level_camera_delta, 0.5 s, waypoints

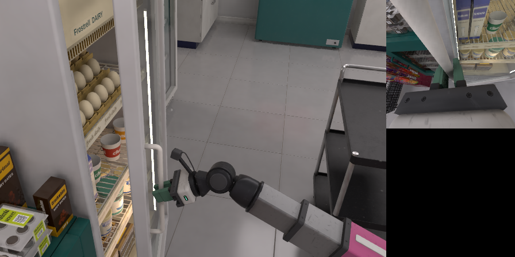R -79 743 780, -91 41 8, 9 0 100, 14. Camera 1821, 1 56 83, 100 -2 0

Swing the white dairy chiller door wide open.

R620500520500495500494
